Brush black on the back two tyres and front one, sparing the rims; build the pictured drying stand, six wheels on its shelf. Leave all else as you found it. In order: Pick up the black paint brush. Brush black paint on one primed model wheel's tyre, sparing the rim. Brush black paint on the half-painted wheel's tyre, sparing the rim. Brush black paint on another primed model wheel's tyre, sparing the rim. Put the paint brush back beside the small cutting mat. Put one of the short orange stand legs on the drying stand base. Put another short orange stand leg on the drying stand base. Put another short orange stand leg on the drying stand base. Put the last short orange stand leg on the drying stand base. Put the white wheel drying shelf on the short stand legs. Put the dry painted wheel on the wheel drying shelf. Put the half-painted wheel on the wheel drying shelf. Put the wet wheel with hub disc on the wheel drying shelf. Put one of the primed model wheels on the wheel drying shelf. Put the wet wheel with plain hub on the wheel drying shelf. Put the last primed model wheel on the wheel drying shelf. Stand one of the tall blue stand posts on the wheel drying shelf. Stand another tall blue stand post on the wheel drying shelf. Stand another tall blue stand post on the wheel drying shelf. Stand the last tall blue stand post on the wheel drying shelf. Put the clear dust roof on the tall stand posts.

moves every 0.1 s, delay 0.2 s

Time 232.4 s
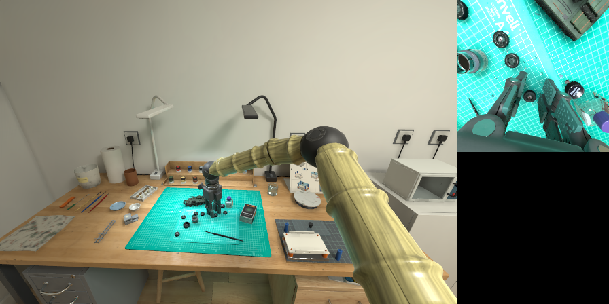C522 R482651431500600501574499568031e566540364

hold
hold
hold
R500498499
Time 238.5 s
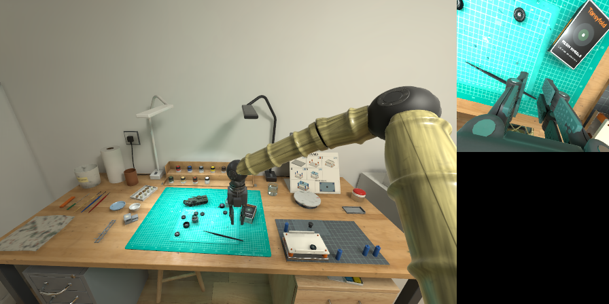C522 R508637404500600499600499496028e593515346

R450503519e457513516
R450503519e457514514
R450503519e456515513
R449502519e456516511
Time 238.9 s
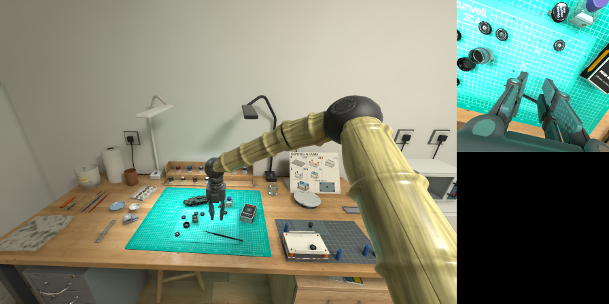C522 R485638412500600499600500496028e573520354

R450503519e456519510
R450503519e456521508
R450503519e455522506
R453505517e457523505
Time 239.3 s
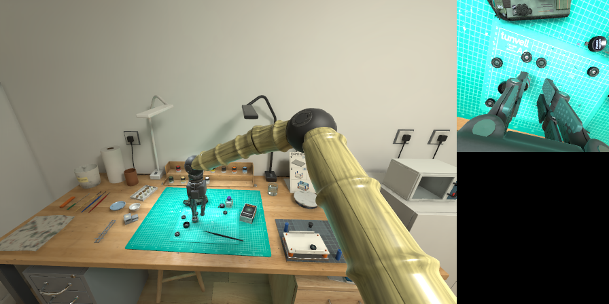C522 R466639420500600499600500496028e553528359

R467512512
R484517507
R495512503
hold
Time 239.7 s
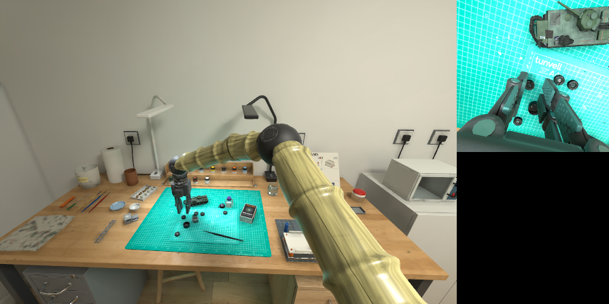C522 R447642426501600499600499496028e536538362

hold
hold
R501506501501499500503
R501512502
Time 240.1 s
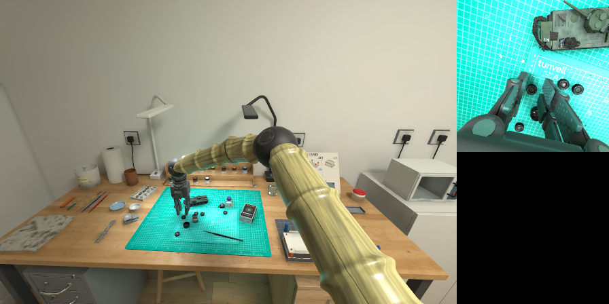C522 R445645427500600500600500496028e533540362

R500513501500500500500
R500511501
R500506500
hold
